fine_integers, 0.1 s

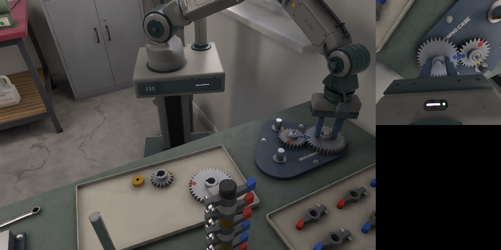R 515 453 44, 1 1 -100, -26 -97 -1, 34. Camera 1106 61 584, -78 0 -62, 5 100 -6
51476,45270,4393,-31041,4092,-117,3362

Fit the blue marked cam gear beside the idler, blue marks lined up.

51327,45182,4271,-31099,4103,-13,5762
